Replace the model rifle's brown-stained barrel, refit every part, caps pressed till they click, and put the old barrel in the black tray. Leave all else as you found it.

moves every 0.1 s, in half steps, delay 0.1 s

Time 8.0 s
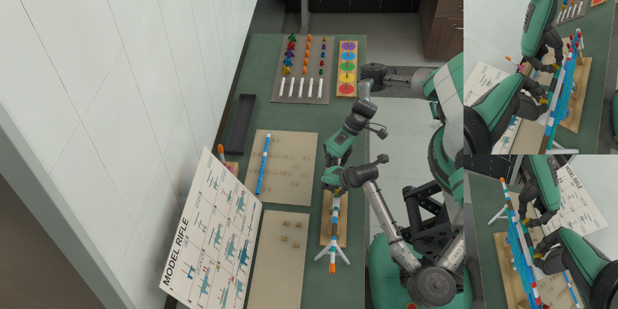C547 R556798497500600500416500445006t515535624i524555625m506556625r490540562l479540556e601779587 L550798472500600499556499417006t515465624i524444625m506444625r490460562l479461556e591776377

Rt502518493r500500497l500500498
Lr500500497l500500498
R502498500r500501497l500501498 L502498500
Lr500499498l500500498
hold
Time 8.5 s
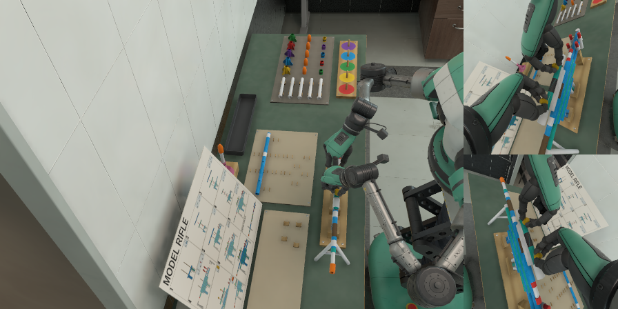C547 R557798497500600500416500445005t515535624i524555625m505556625r491540559l479540553e601779587 L550798472500600499556499417006t515465624i524444625m506444625r490460559l479460553e591776377

R500498500r499501499l500501498
Lr499499499l500499499
hold
R500492500r500502499
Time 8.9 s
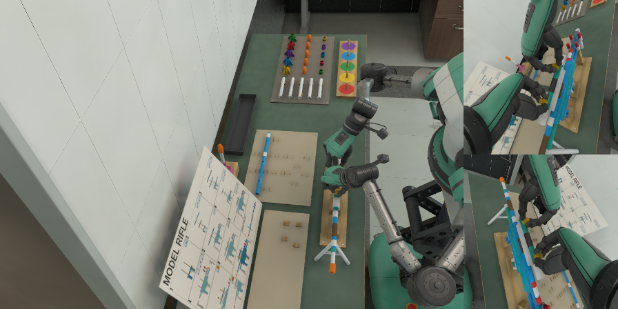C547 R557798497500600500416500445005t515535624i524555625m505556625r490541557l478542551e601779587 L550798472500600499556499417006t515465624i524444625m506444625r490459557l479459552e591776377

R500480500 L502502500r500499499l500499499
R500474500
R502476500e493496494 Lt502484495i497508497m500507497r500499499
R502490500 Lt502486495i498507497m500506497r500499499
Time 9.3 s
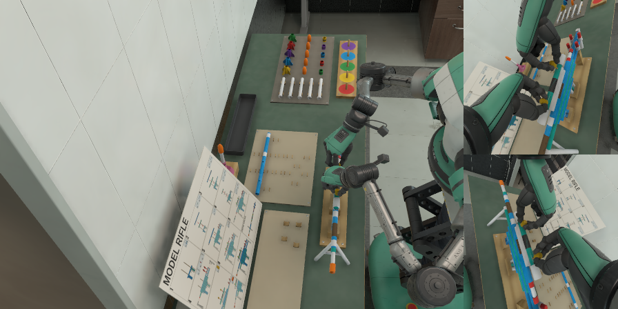C547 R557794497500600500416500445005t515536623i524555625m505556625r490543556l478542551e600778587 L550798472500600499556500417006t515465624i524444625m506444625r490458556l478458551e591776377

R500496500
hold
Lt502484494i498509497
Lt502482494m499508497
R500500498 Lt502480493i497511496m499509496
R497502485
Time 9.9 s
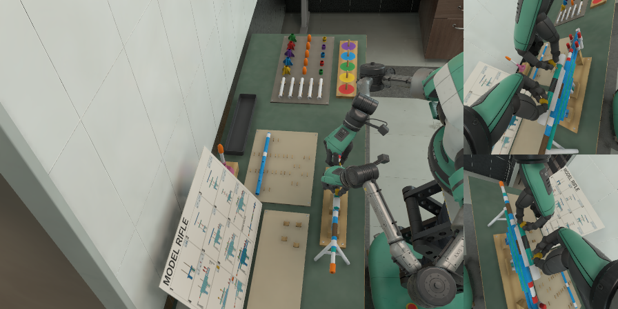C547 R557793497500600500416500445005t515536623i524555625m505556625r490543556l478542551e599778586 L550798472500600499556500417006t515465624i524444625m506444625r490457556l478458551e591776377

R495504470
R494514472 Lt502487496i498507497m500506497
R497524485 Lt502485495i498508497m500507497
R499524496 Lt502483494i498510496m500508496
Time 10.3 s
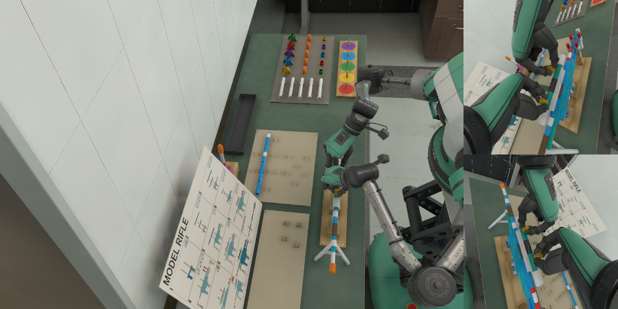C547 R556795493500600500416500445005t515536623i524555625m505556625r490543556l478542551e597779583 L550798472500600499556500417006t515465624i524444625m506444625r490457556l478458551e591776377

R500516500 Lt503481493i498511496m500509496
hold
R500502500 L500500500t502484494i498509496m500507496
L500488500t502482493m500508496
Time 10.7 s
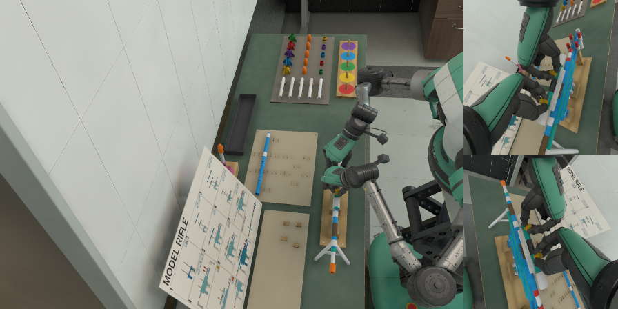C547 R555798493500600500416500445005t515536623i524555625m505556625r490543556l478542551e597780583 L550798472500600499556500417005t515465624i524445625m506444625r490457556l478458551e591776377

L500476500t502480493i497510496m499509496
L500470502t502481493
L500476500
L500484500t502485495i497510496m500508496
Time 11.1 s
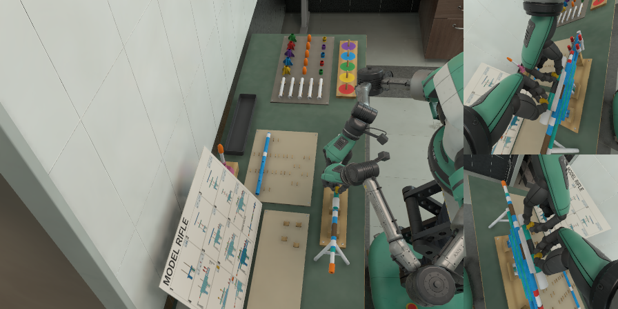C547 R555798493500600500416500445004t515536623i524555625m505556625r490543556l478542551e597780583 L550794472500600499556500417005t515464624i524444625m505444625r490457556l478458551e590775377

L500490500
hold
hold
hold
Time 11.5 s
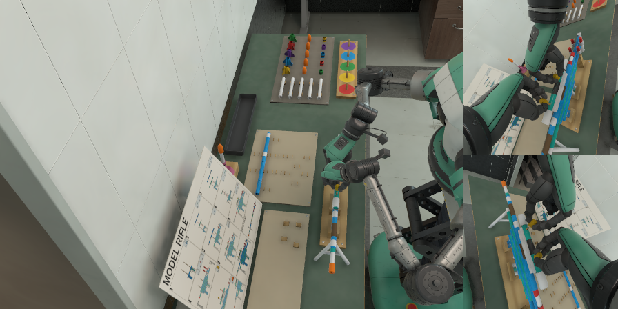C547 R555798493500600500416500445004t515536623i524555625m505556625r490543556l478542551e597780583 L550792472500600499556500417006t516465624i523444625m505444625r490457556l478458551e589774378

hold
Rt502517494i497489495m500490495
hold
hold
R500480502 L482504488
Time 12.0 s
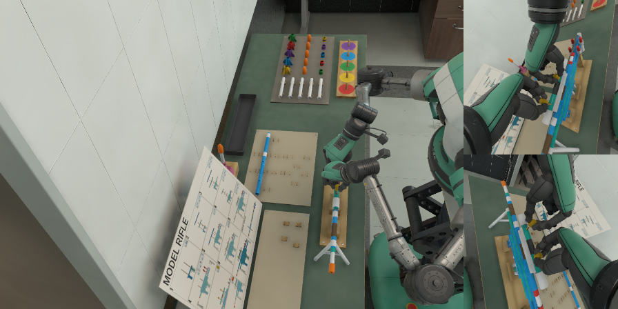C547 R555798493500600500416500445004t515535624i524555625m505556625r490543556l478542551e597780583 L550792472500600499556500417006t516465624i523444625m506444625r490457556l478458551e589774378

R498462510 L459510474
R490464533502504500500 L434524460
R483486562502510500500 L419540452t501484494
R474504591500516500500 L417560452t501482493i498511496
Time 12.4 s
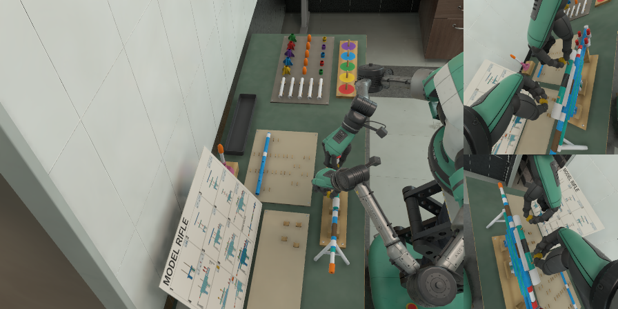C547 R554793497500600501415500447004t515535624i524554625m505556625r490543556l478542551e597778584 L541795466500600499556499417006t516465624i523444625m506444625r490457556l478458551e591775377

R471516606500518500500 L420572454500498502500t501481493m500508496
R469528612500520500500 L426582456
R472540609500520500500 L430586457i498512495m500509495
R474554603502520500500 L432588459
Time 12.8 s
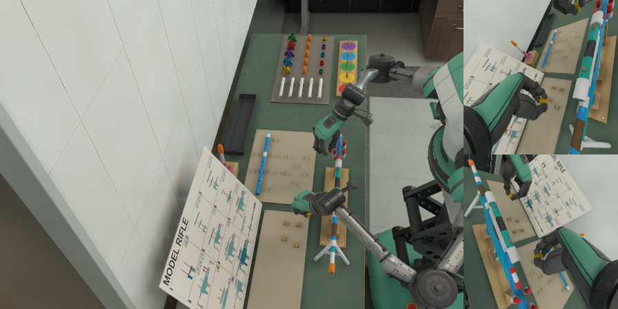C547 R548797518500600500409500458004t515535624i524554625m505555625r490543556l478542551e609777595 L525810456500600499556499417005t515464624i524444625m506444625r490457556l478458551e593779376

R475562597502520500500 L431588461e494520515
R475568595502520500500 L431588461
R476570593502520500500 L432588459
R478572593502520500500 L437592462
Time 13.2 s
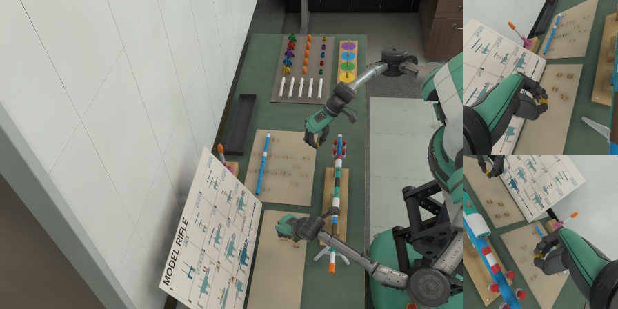C547 R543809537500600501404500471004t515535624i524554625m505555625r490543556l478542551e623776603 L511828447500600499556499417005t515464624i525445625m506444625r490457556l478458551e591783379

R478572593500520500500 L444590468
R478572593500520502500 L462578479
R478572591500520502500 L480562491
R478570591502520500500 L492538498
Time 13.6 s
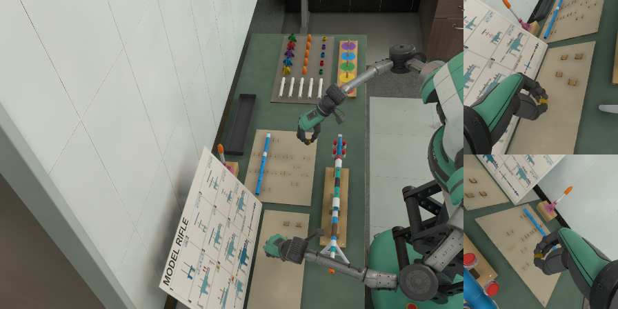C547 R538824556500600501401500485004t515535624i524554625m505555625r490543556l478542551e632776607 L501845441500600499556499417005t515464624i525445625m506444625r490457556l478458551e588789387

R476570591502520500500 L498520501t502485494i497509496m500508496
R477574587502520500500 Lt502488496i497508497m500506497
R482576578500518502500 L500502500
R488570553500512502500 Lt502487496
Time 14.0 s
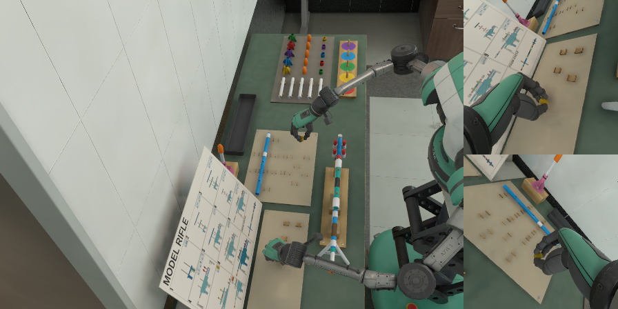C547 R533839574500600501400500499004t515535624i524554625m505555625r490543556l478542551e634777607 L500849441499600499556500417006t515465624i524445625m506444625r490457556l478458551e588791389

R494558527
R498538508
R501520502
R500506498
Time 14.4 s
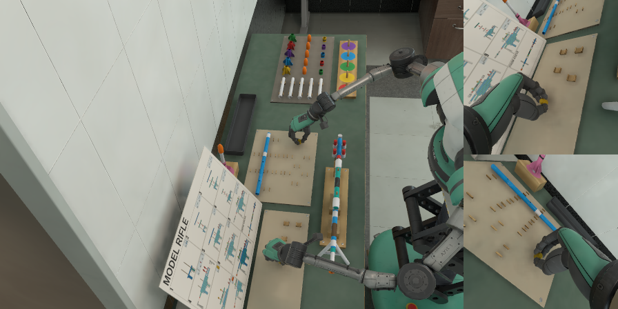C547 R532849579500600501400500503004t515535624i524554625m505555625r490543556l478542551e634781606 L500849441499600499556500417006t515465624i524445625m506444625r490457556l478458551e588791389

hold
hold
R500500500
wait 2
R497504497500502500500 L500506498
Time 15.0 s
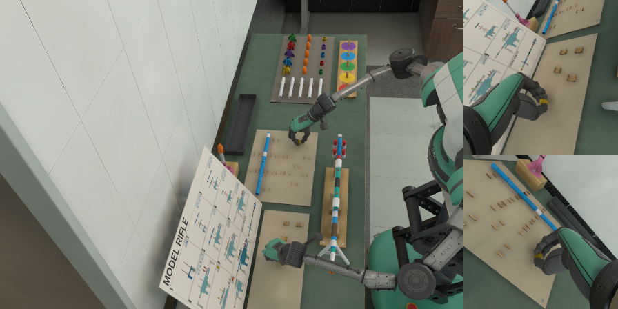C547 R532850579499600501400499503004t515535624i524554625m505555625r490543556l478542551e634781606 L500849441499600499556500417006t515465624i524445625m506444625r490457556l478458551e588791389

R491508494498502500500 L499514496
R493510494 L501514496
R497508497 L500508500
L500502500500502502500
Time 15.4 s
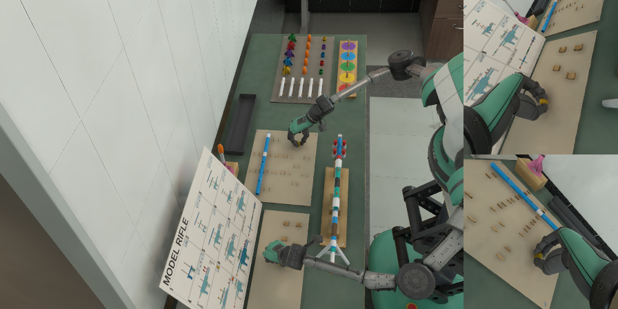C547 R530851578500600500400500504004t515535624i524554625m505555625r490543556l478542551e633783605 L500852440499600499556500417006t515465624i524445625m506444625r490457556l478458551e588792389

hold
L500500500500500500500
hold
hold
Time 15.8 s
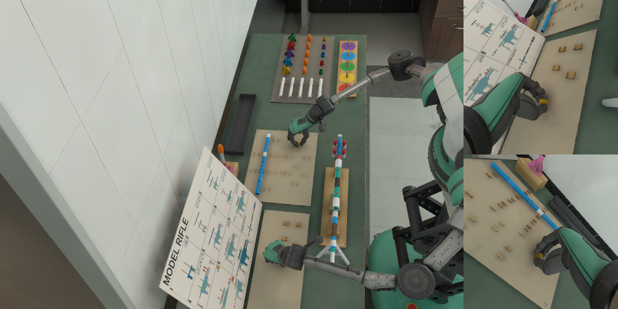C547 R530852578500600500400500503004t515535624i524554625m505555625r490543556l478542551e633783605 L500852440499600499556500417006t515465624i524445625m506444625r490457556l478458551e588792389

hold
Rt501513495i498492497m500493496 Lt502490497i498506498m500504498
R500502500t500505499i499497499m500498499 L502502500t501496499i499502499m500501499
Rt500499500i500501500m500501500 L502500500t500501500i500499500m500499500
R500496500t500499500i500501500 L500496500t500501500i500499500m500499500
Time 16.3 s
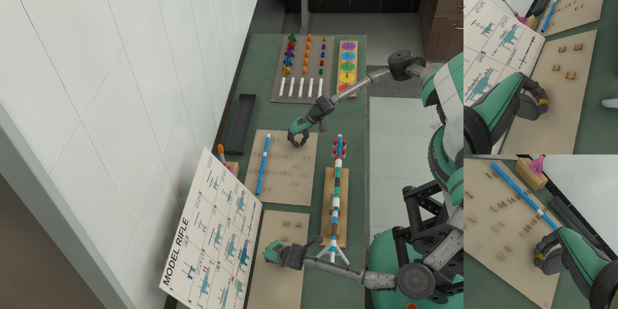C547 R530852578500600500400500503006t515534624i524555625m505556625r490543556l478542551e633783605 L500852441499600499556500417007t515466624i524444625m506443625r490457556l478458551e588792389

R500476500t500498500i500502500m500502500 L500476500t500502500i500499500m500498500
R499452496t500498500i500502500m500502500 L503454503500498500500t500502500i500498500m500498500
R497428477500496500500t500495500i500508500m500507500r500499501l500499501 L519430515500492500500t500505500i500493500m500493500r500501501l500501501e508472467
R497416454500490500500t500489500i500513500m500513500r500499502 L537420527500484500500t500510500i500487500m500488500r500501502
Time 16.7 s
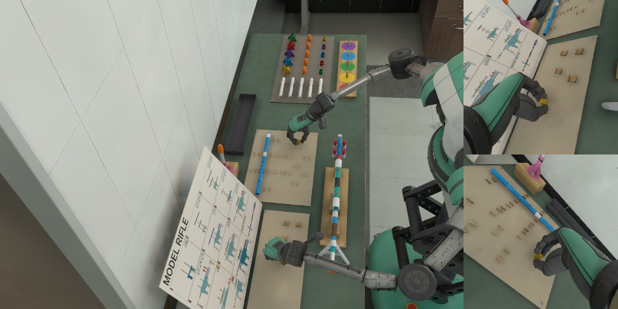C547 R530846578500600500400500503011t515532624i525558625m505559625r490543556l478542551e633781605 L501846441499600499557500418012t515469624i524441625m506441625r490457556l478458551e588791388

R493410435500484500500i499513500m501512500r500498506l500499504 L552416539500476500500t500510500i500488500m500488500r500500505l501502505
R492410428500484500500r500499504l500499503 L559418547500472500500t500506500r500501504l501501504
R491414424500482498500l501499506 L560420549500472500500r500501507l501501506
R491416426500482498500r500498503 L560420549502472499500
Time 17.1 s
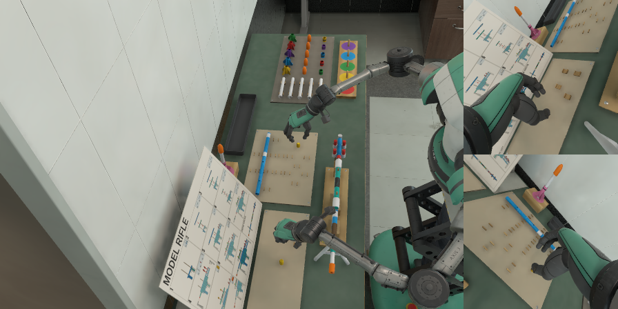C547 R529828565499600500400500493035t515522624i524571625m506571625r490541561l478540554e630779605 L511830449498600498570500428035t515478624i524429625m506428625r490459561l479460555e592785380

R491416424498482500500m500501500r500498503l501499504 L560418549502470499500r500501504l500501503
R493414424498484500500r500499503l500500502 L560420549500470498500
R493414424500484500500r500500502l500500501 L560420549500470498500l500500501
R493414424500482500500 L560420549500472498500
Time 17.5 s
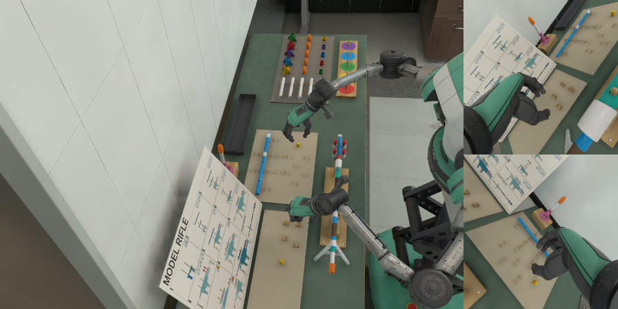C547 R528811550500600500402500481036t515521624i524572625m506572625r490539564l479539559e622778602 L523813460498600499583501444036t515479624i524428626m506428625r490460565l479461559e592782378

R493416424500482500500r500501501 L560420549500472500500
R493414426498482500500r500501501 L562422552500472500500e460480540
R493416426498484500500 L567430557500472498500e453478552
R492420430500484500500 L572444560500472498500e450480564
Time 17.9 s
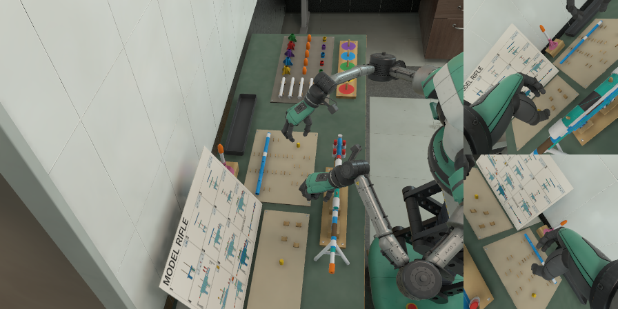C547 R526794535500600500405500469036t515521624i524572625m506572625r490540566l479539559e610776596 L536798470498600499592502462036t515479624i524428626m506428625r490460566l479461560e586779383

R495438441500486500500 L575468563500472498500
R495454460500490500500 L572490560500476498500e458484572
R497472477 L551512545499484498500e473482545
R499484487 L529526525e489490520
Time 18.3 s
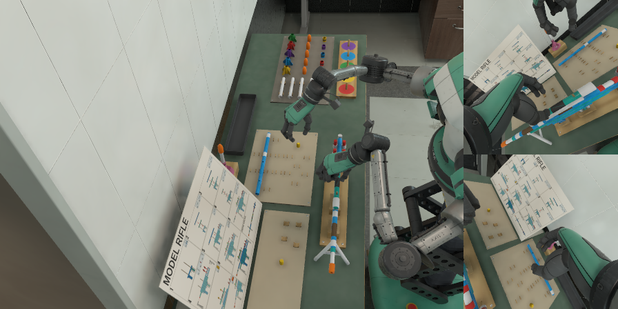C547 R525782524500600501408500461036t515521624i524572625m506572625r490540566l479539559e600772589 L550792482498600500598501479036t515479624i524428626m506428625r490460566l479461560e577776396

L512526509e499502504
L505518503
hold
L500502500
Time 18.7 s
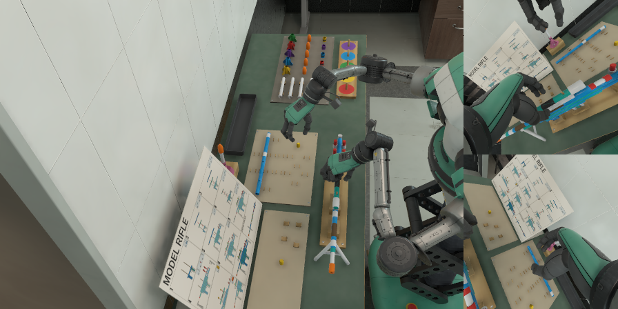C547 R525781523500600501408500461036t515521624i524572625m506572625r490540566l479539559e599771588 L552797484499600499598501481036t515479624i524428626m506428625r490460566l479461560e575775399

hold
hold
hold
L498512500t500495500i500506500m500504500
L498522500
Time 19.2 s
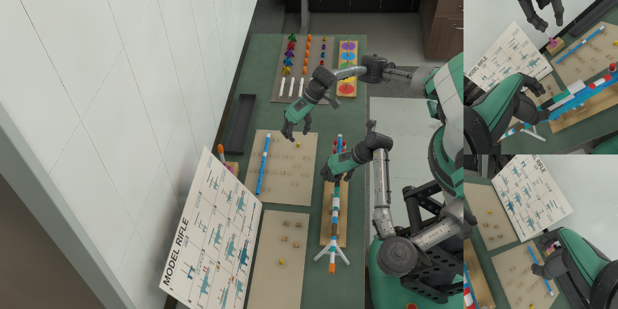C547 R525781523500600500408500461036t515521624i524572625m506572625r490540566l479539559e599771588 L552797484499600499598501480035t515479624i524428626m506428625r490460566l479461560e575775399

L499528498i500506500m500504500
L500522498t500496500i500506500m500504500
L500514500t500496500i500506500m500504500
L500508500t500496500i499506500m500504500
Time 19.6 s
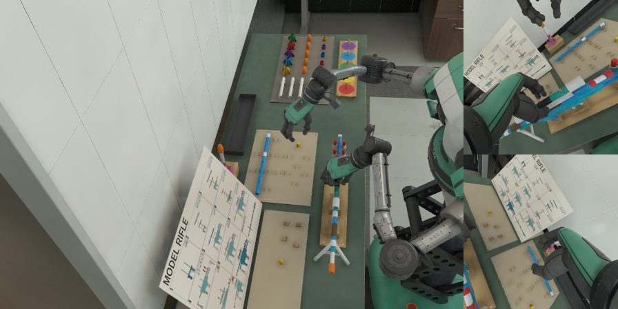C547 R525781523500600500408500461036t515521624i524572625m506572625r490540566l479539559e599771588 L552802484499600499598500480022t515473624i524437626m506433625r490460566l479461560e576777398

L500504500t500496500i499506500m500504500
Lt500496500i500506499m500504500
Lt500501500i500501499m500504500
Lm500504501
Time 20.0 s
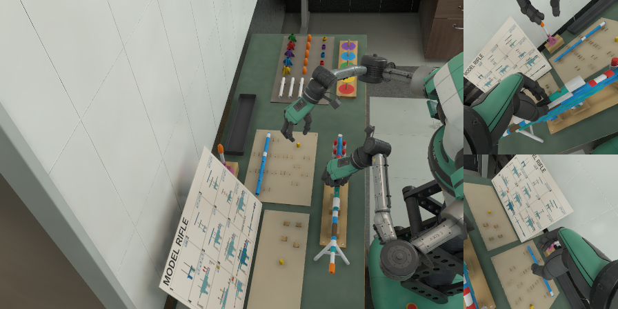C547 R525781523500600500408500461036t515521624i524572625m506572625r490540566l479539559e599771588 L552803484499600499598500480015t515470625i524442626m506438625r490460566l479461560e577778397

Lm500504501
Lm500505500
Li500499500m500506499
Lt500496499i500501500m500502499
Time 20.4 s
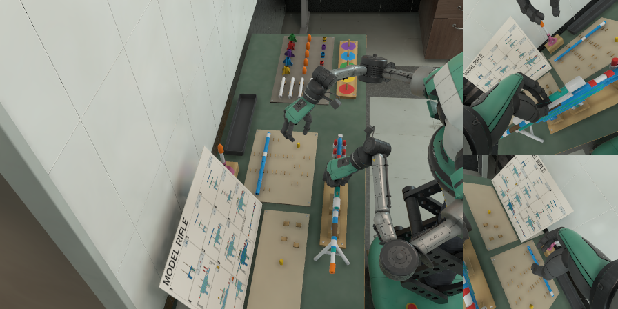C547 R525781523500600500408500461036t515521624i524572625m506572625r490540566l479539559e599771588 L552803484499600499598500480014t515472625i524442625m506443626r490460566l479461560e577778397

Lt501491498i500502499m500502498r500500499l500500499
Lt501486497i499505499m499504498r500500497l501500497
Lm499506497
Li499505499m499507497r500500497l501499497
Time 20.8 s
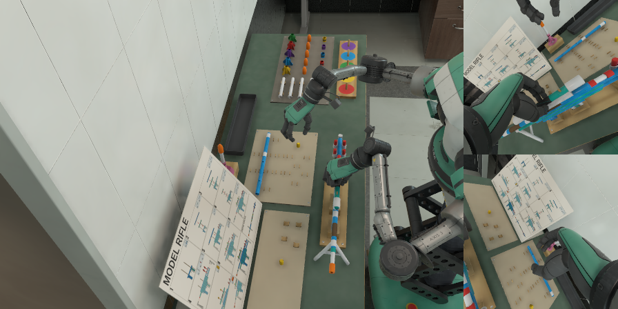C547 R525781523500600500408500461036t515521624i524572625m506572625r490540566l479539559e599771588 L552803484499600499598500480012t515469624i524442625m506442626r490460564l479461558e577778397

Lr500500497l501500498
Li499505498l501501500
hold
hold
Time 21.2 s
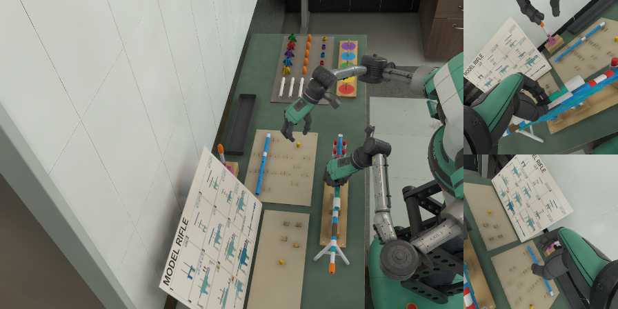C547 R525781523500600500408500461036t515521624i524572625m506572625r490540566l479539559e599771588 L552803484499600499598500480011t515469624i523442625m506443626r490460561l480461556e577778397

Ll501501501
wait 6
L500482500
L500466500
L500458500
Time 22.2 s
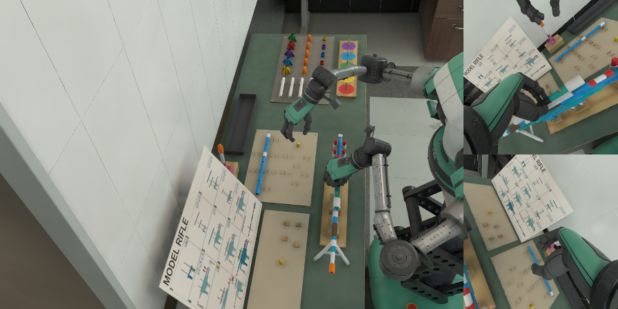C547 R525781523500600500408500461036t515521624i524572625m506572625r490540566l479539559e599771588 L552802484499600499598500480011t515469624i523442625m506443626r491460561l480462557e577777398

L502464500
L500476500
L500486500
hold
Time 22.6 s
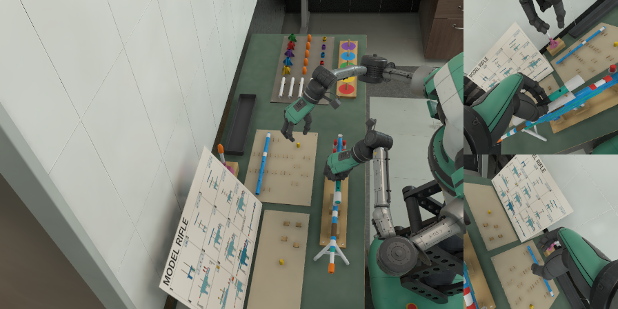C547 R525781523500600500408500461036t515521624i524572625m506572625r490540566l479539559e599771588 L552795484499600499598501480011t515469624i523442625m506443626r491460561l480462557e575775399

hold
hold
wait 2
L495480495500502498500
L489464487500506498500
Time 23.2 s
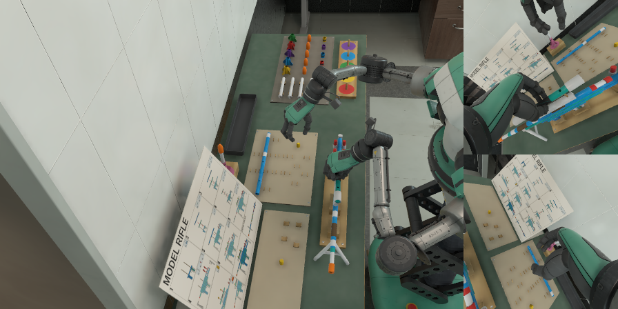C547 R525781523500600500408500461036t515521624i524572625m506572625r490540566l479539559e599771588 L552794484499600499598500480011t515469624i523442625m506443626r491460561l480462557e575774399

L477462476500520500500
L469474468500532500500
L462484460500540500500
R503500497 L461488458500540500500e532494442
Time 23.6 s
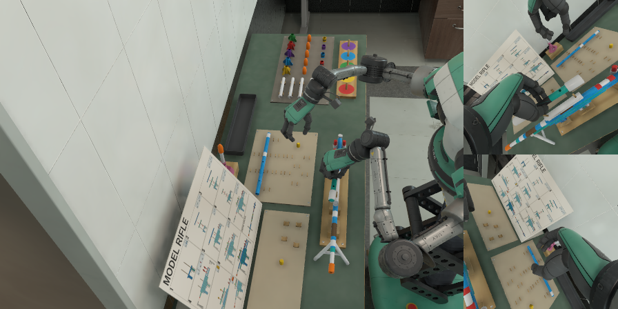C547 R525781523500600500408500461036t515521624i524572625m506572625r490540566l479539559e599771588 L548788480500600499595500468011t515469624i523442625m506443626r491460561l480462557e577772394

R515504481500508500500 L459490457500540500500
R528508461500518500500 L458488459500540500500
R544514436500528500500 L460490460502540500500
R553518422500534500500 L461490458502540500500
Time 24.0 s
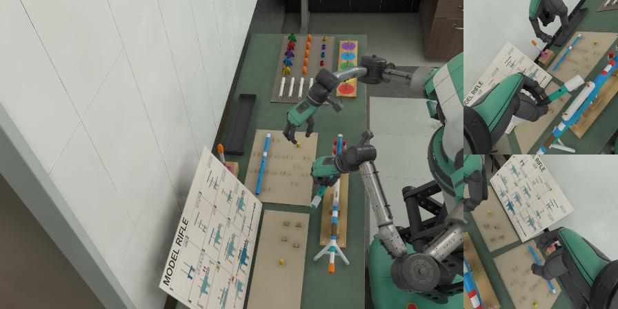C547 R528782520500600500406500466036t515521624i524572625m506572625r490540566l479539559e598771587 L539786471500600499582499443011t515469624i523442625m506443626r491460561l480462557e583771384

R560522413500538500500 L459492457500540500500
R562522414500538500500 L459490457500542500500
R562522414500538498500e456492436 L460490460500542500500
R561522416500538498500e456468436 L460490460500540500500
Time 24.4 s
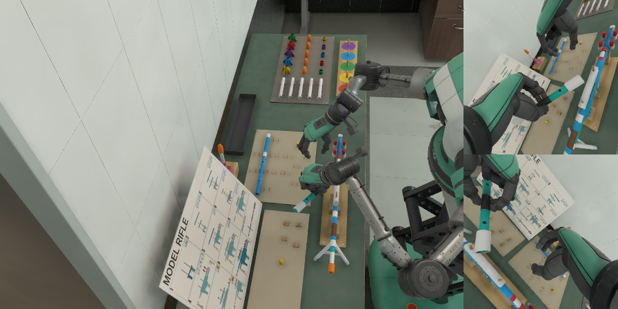C547 R539787503499600500400499491036t515521624i524572625m506572625r490540566l479539559e592772579 L531784463500600499563499422011t515469624i523442625m506443626r491460561l480462557e586771380

R560530420500538500500e459450437 L460490460500540500500
R555540431500534500500e466448443 L460492460500540500500
R539548456500520500500e480462462 L458490459500540500500
R520550478e493476486 L458490461500540500500
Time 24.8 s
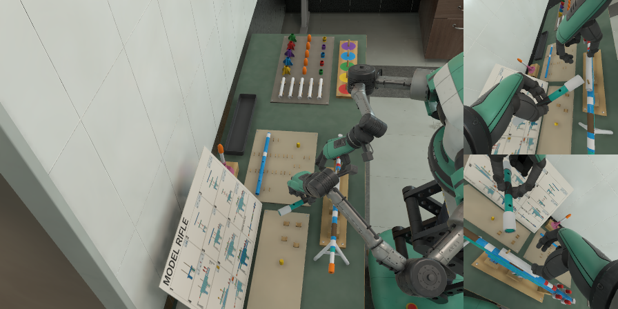C547 R551793488499600501401499517036t515521624i524572625m506572625r490540566l479539559e584764567 L523782454500600500538500408011t515469624i523442625m506443626r491460561l480462557e585771382

R506536493e500484500 L460490462500542502500
R500518500e501486502 L462490462498540501500
R500506502e501492504 L462490462498538500500
L465490467498534500500
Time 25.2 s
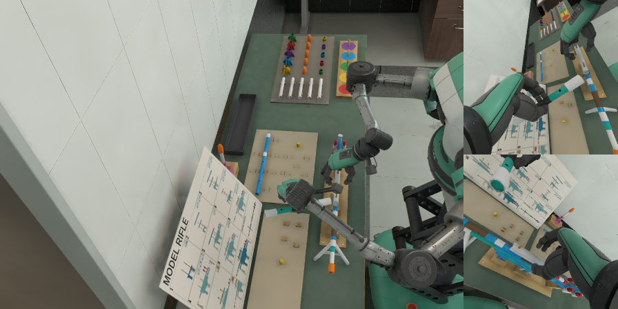C547 R554801485499600501402499520036t515521624i524572625m506572625r490540566l479539559e583760565 L515780446500600500511500401011t515469624i523442625m506443626r491460561l480462557e580768388

L476494478500524500500
L489496487500514502500
hold
L499498498
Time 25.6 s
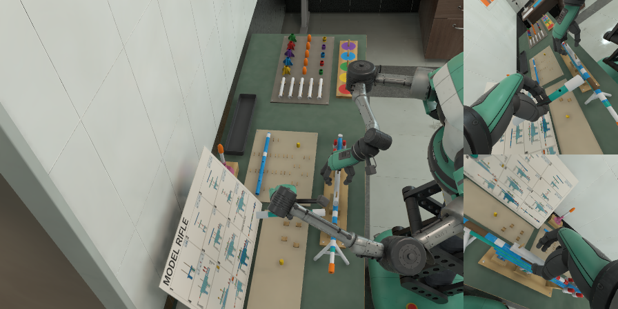C547 R553801486500600501402499520036t515521624i524572625m506572625r490540566l479539559e583760565 L510779441500600500493500400011t515469624i523442625m506443626r491460561l480462557e576765395

L500498500498500500500
L500500500
L500500500
hold
